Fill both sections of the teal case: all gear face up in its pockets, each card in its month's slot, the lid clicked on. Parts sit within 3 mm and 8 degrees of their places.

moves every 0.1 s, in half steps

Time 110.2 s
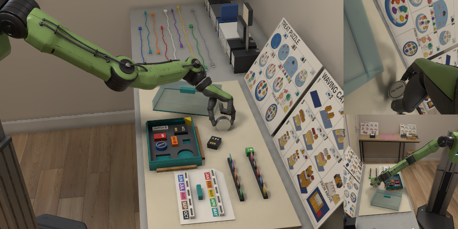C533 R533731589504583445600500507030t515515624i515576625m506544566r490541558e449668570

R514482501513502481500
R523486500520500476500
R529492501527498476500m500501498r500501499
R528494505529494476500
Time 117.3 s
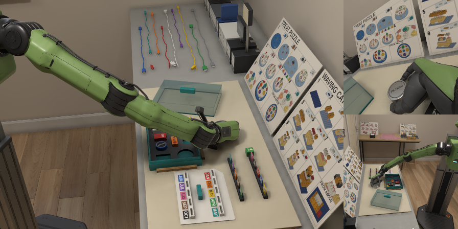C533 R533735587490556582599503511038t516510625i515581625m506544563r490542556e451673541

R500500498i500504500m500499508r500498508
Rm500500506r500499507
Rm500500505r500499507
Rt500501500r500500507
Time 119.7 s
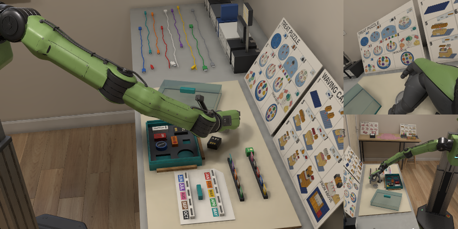C533 R533724587490555583599503511054t515501625i517594626m505546594r490540566e451662541

Rt500487498i506511499m501557532
Ri504506498m501543512
Rm501522500
hold
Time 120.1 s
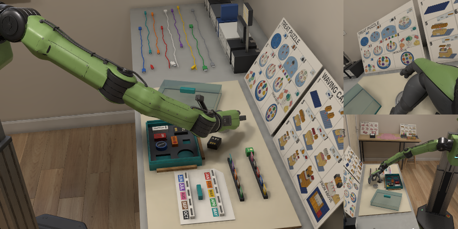C533 R533724587490555583599503511096t515488623i523602626m506604626r490540566e451662541

hold
R500494502m500501500
R500484502e500482498
R498476500e500474498
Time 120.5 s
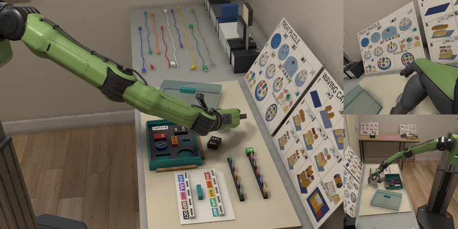C533 R533722587490555583599503511096t515488623i523601626m506606625r490540566e451660541

R498480500
hold
hold
R500500500
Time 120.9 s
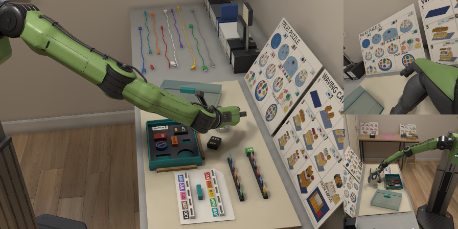C533 R533720587489555583599503511096t515488623i523601626m506606625r490540566e451658541

hold
hold
B500500496
B500500486
B500500471
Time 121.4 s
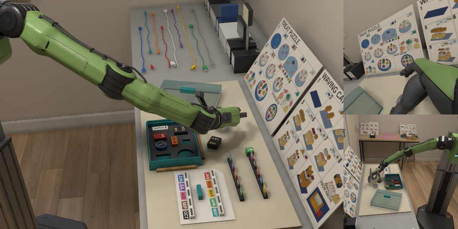C533 R533720584490555583600503509096t515488623i523601626m506606625r490540566e451658540

R499500496 B500500455
B500500442
R499498496 B500500433
B500500429
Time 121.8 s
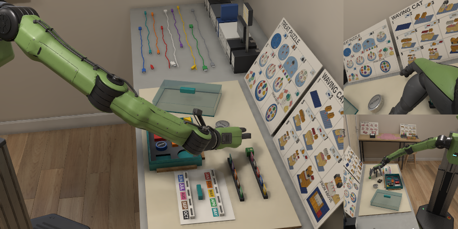C533 R533720553503555583600503494096t515488623i523601626m506606625r490540566e445658522

B500500427
R498500500 B500500430
B499500436
B499500446
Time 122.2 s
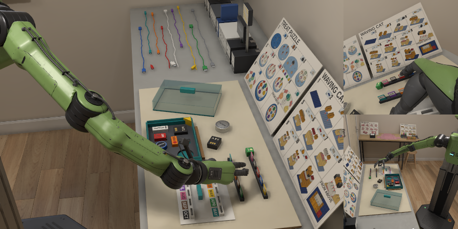C533 R527720517519555581597503476096t515488623i523601626m506606625r490540566e434658501

R500498502 B499500459
R501498504 B499500474
hold
R501498506
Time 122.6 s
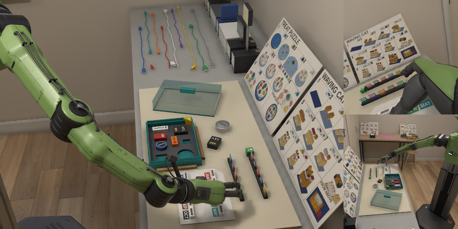C533 R520720497527555579594503465096t515488623i523601626m506606625r490540566e427658492

hold
hold
hold
R503500505500500498500i500502499m500499500
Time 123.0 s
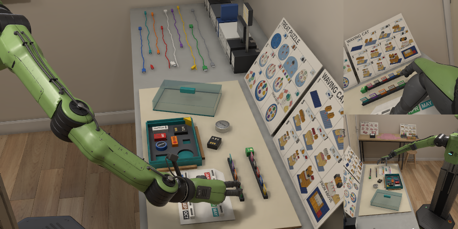C533 R521720498527555579594503466096t515488623i523601626m506606625r490540566e428658493

R524502538492498490500t500508501i500494500m500491500
R545502574484498481500t500511501i500492499m500488500
R557502596479500478500t500514501i500492499m500488500
R556500600478502476500t500512500i501491499m500488500
